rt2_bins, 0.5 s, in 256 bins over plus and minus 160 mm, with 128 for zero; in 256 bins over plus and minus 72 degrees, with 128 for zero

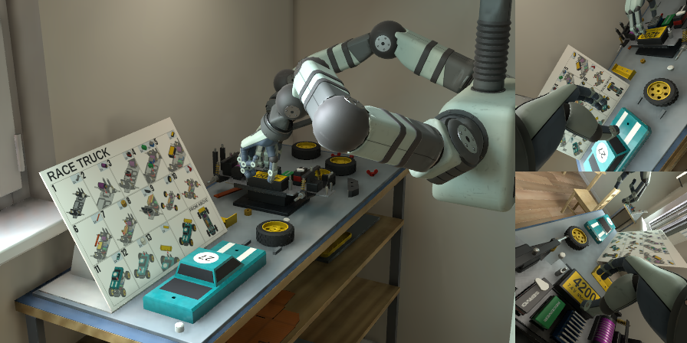R 571 -13 137, 3 2 -100, -1 100 2, 52, tips 12 7 104, 20 71 105, 5 72 105, -8 34 56. L 444 261 211, 0 0 -100, -98 18 0, 41, tips 12 -13 104, 20 -66 105, 5 -66 105, -9 -33 55. Base. Camera -308 1563 772, 47 -81 -35, -87 -50 -1

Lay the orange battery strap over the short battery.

0 128 128 131 128 128 128 92 128 128 128 128 128 128 128 128 128 128 128 128 128 128 128 128 128 128 126 128 128 128 128 128 128 128 128 128 128 128 128 128 128 128
